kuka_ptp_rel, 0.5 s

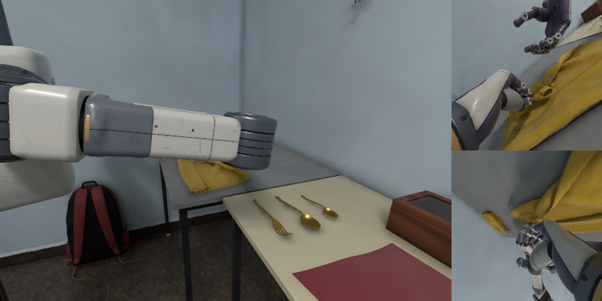R joints 79 20 -91 80 -52 27 -60, 603 154 936, 7 97 22, 12 21 -97, 47, tips 15 16 124, 21 77 126, 4 78 126, -13 79 122, -28 80 109. L joints 65 69 -91 105 -38 -7 115, 599 250 819, 49 -30 -82, -70 43 -57, 0, tips 14 -39 125, 23 -51 126, 4 -51 126, -13 -47 122, -27 -49 109. Torso joints 598. Camera 117 -618 1142, 58 76 -31, 79 -61 0

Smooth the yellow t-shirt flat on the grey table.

R: PTP_REL {A1 -6.56, A2 0.94, A3 5.94, A4 -2.45, A5 31.93, A6 -18.49, A7 7.27}
R: GRIP(46.6)
L: PTP_REL {A1 0.14, A2 0.02, A3 -0.09, A4 0.00, A5 0.08, A6 0.04, A7 -0.01}
